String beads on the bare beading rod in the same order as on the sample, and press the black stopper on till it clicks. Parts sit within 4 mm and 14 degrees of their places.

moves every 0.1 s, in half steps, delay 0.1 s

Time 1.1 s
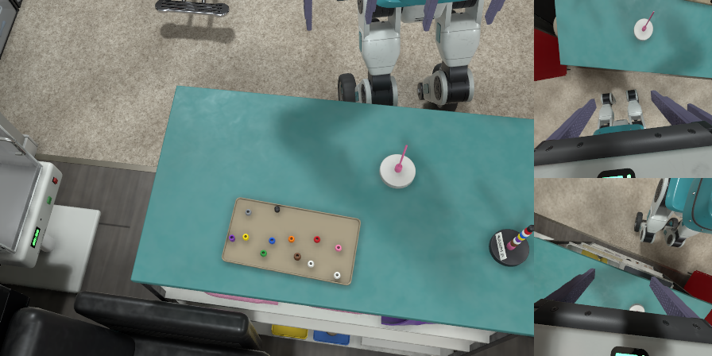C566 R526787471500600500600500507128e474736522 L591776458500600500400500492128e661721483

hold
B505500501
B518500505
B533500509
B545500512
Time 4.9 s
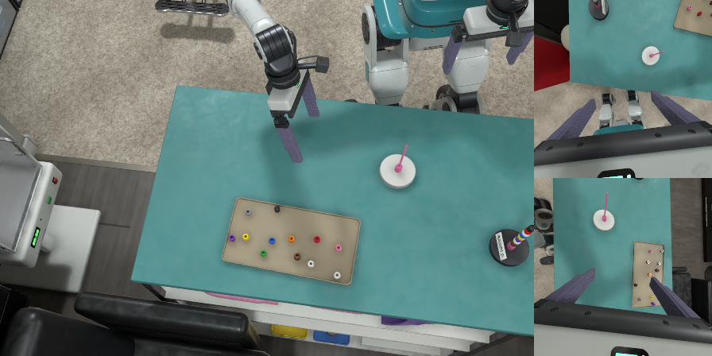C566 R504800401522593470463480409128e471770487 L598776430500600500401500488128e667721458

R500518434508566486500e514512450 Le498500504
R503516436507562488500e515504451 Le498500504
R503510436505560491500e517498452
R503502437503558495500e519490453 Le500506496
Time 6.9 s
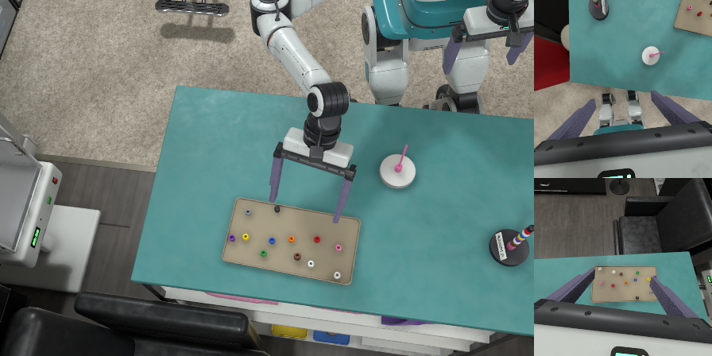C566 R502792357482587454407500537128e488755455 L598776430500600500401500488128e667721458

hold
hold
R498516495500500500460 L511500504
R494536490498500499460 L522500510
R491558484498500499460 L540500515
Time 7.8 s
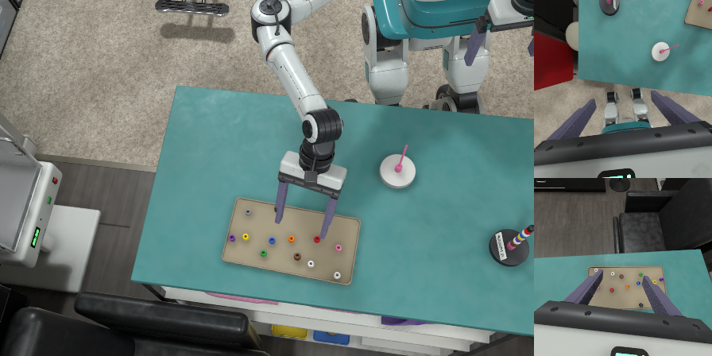C566 R499811351482587454407500537081e488761454 L613776436500600499401500488128e681720461

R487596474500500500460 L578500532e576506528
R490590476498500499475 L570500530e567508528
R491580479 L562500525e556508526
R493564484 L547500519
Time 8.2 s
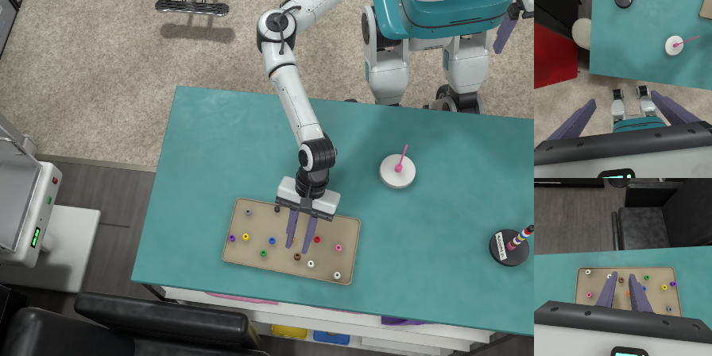C566 R497831346482587453407500537027e490767450 L629776442499600499401499488128e697721467

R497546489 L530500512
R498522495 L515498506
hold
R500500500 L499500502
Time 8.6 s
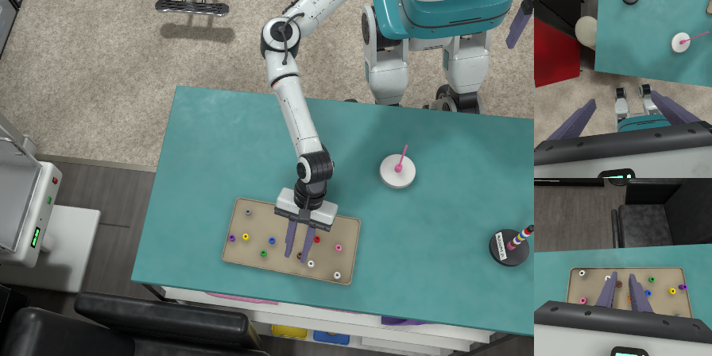C566 R496839344482586453407500537027e492771448 L634776445500600500401500488128e704723470

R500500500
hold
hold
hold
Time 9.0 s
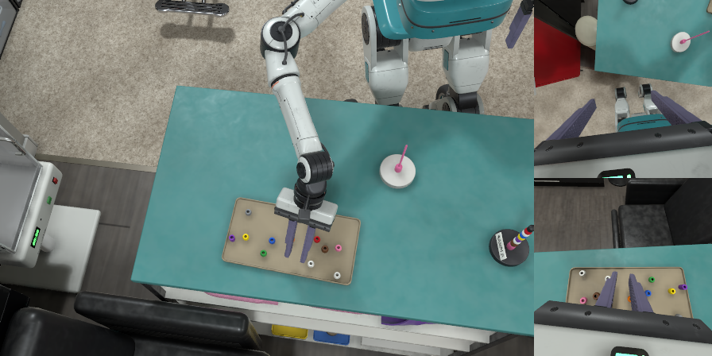C566 R496839344482586453407500537027e492771448 L634776445500600500401500488128e704722470

R506494501500494500495
R512488502501486503500
R524486506502480501500
R536490509500474500500
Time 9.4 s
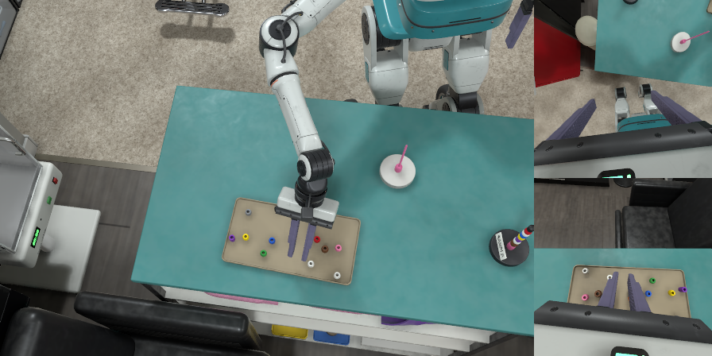C566 R498838344484586452405499530022e491770449 L634776445500600500401500488128e704722470

R544496511500468500500
R549502511500466500500
R549506511501466498500
R543510510501470498500
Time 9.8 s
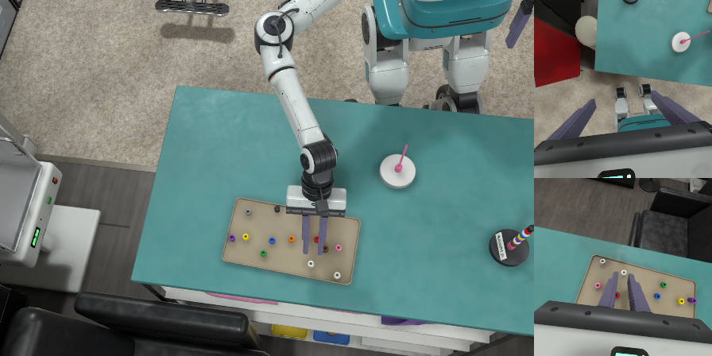C566 R507837347496586450400499507022e489770452 L634776445500600500401500488128e704722470

R532512508501476498500
R519512506500484500500
R508506502500492500500
hold
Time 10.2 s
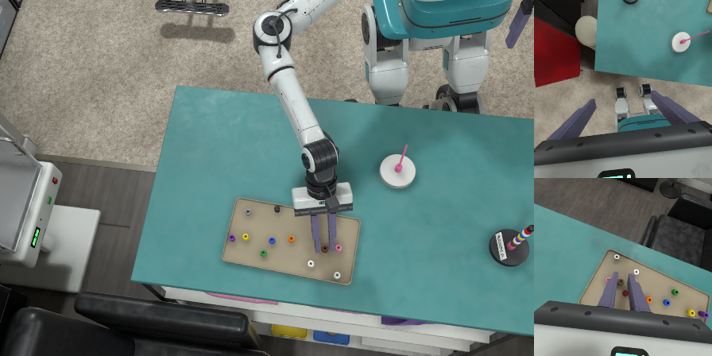C566 R513839348504587450400499491022e488772453 L634776445500600500401500488128e704722470

hold
hold
R502516501
R503532499
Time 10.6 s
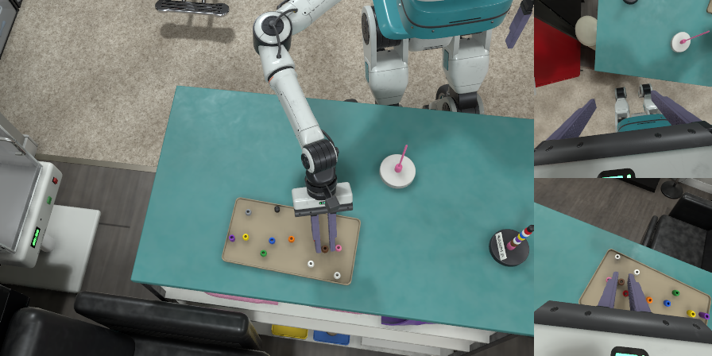C566 R514840348504587450400500491022e488772453 L634776445500600500401500488128e704722470

R502536501
R500528500
R500518500
R500510500
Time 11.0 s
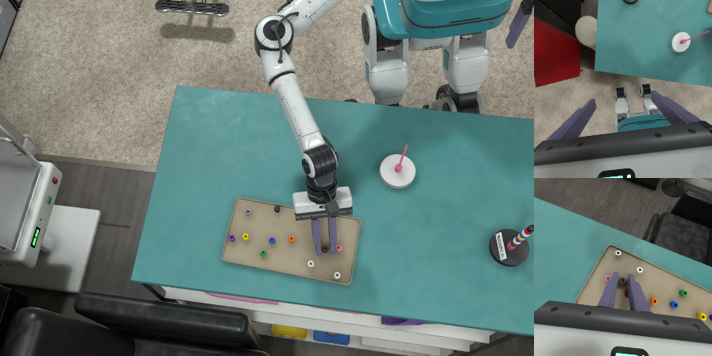C566 R514847348504587450400500491022e488774452 L634776445500600500401500488128e704722470

hold
hold
R500500500500500500478
hold
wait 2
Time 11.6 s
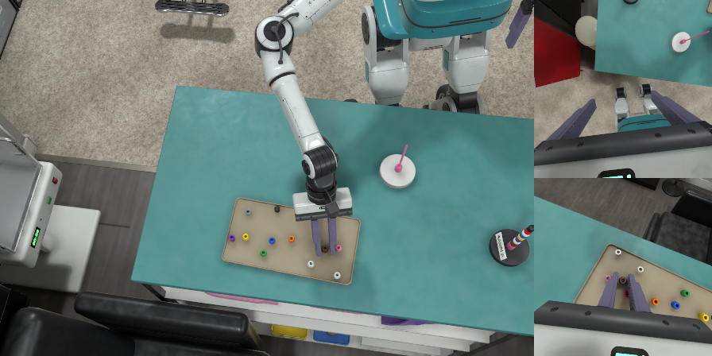C566 R514847348504587450400500491022e488774452 L634776445500600500401500488128e704722470

hold
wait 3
R502482501
R506460506500498500500
R514438517500496500500e487474511
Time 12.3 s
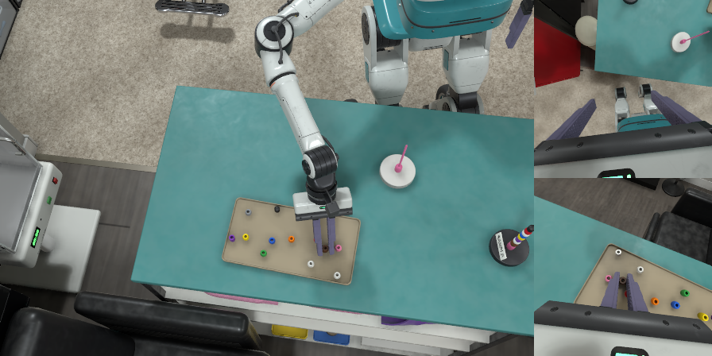C566 R514846348504587450400500491017e488774452 L634776445500600500401500488128e704722470

R523428529500494500500e483468523
R536422543501492498500
R546426553503490499500
R555432562502488501500
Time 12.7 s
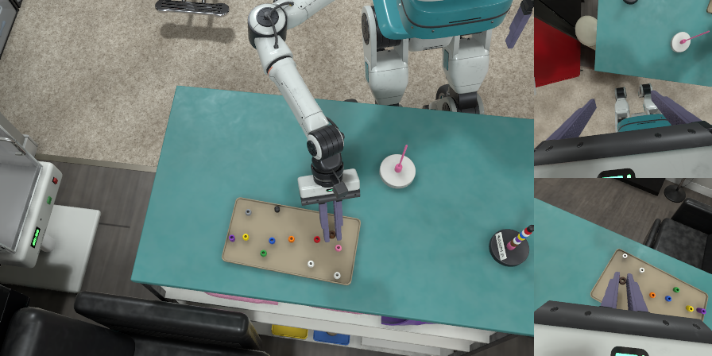C566 R519831354507586450401500487017e484768457 L634776445500600500401500488128e704722470

R561440568500488500500
R562448573501488498500
R564454574503488499500
R568460576503488499500
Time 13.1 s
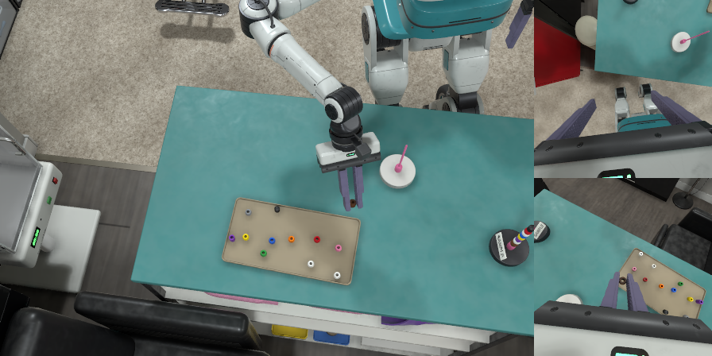C566 R532817369511586450402500478017e480765463 L634776445500600500401500488128e704722470

R569466577503488499500
R570472580503488499500
R570476580503490499500
R568482576501490498500e504486497
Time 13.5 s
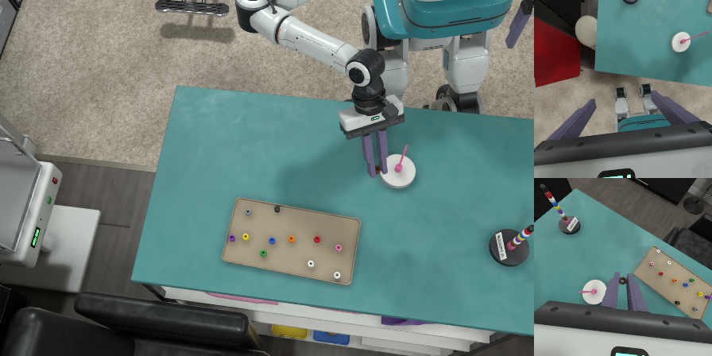C566 R546809386515586452405500470017e479763465 L634776445500600500401500488128e704722470

R561488568501490498500e505484496
R548494554503492499500
R535498540
R519500520
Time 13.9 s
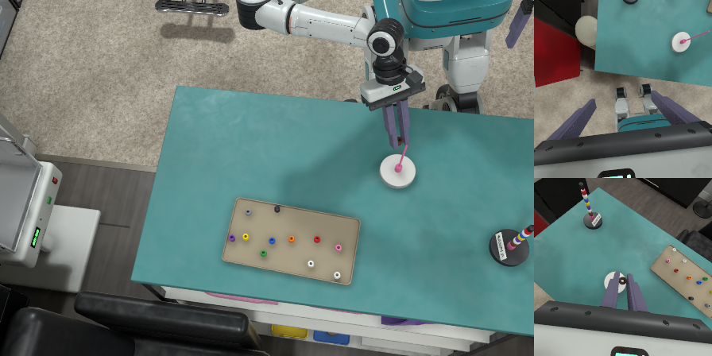C566 R559806400518586453407500464017e480761464 L634776445500600500401500488128e704722470

R506500506500498500500
hold
R500500500
R501500498
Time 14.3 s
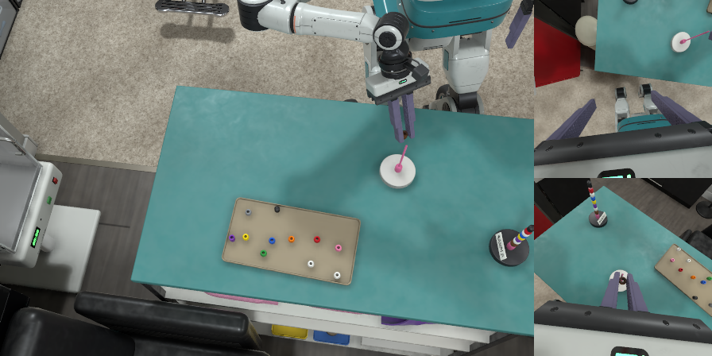C566 R561806403519587454407500463017e481760463 L634776445500600500401500488128e704722470

R506500489
R509502480
R509506480
R506508485
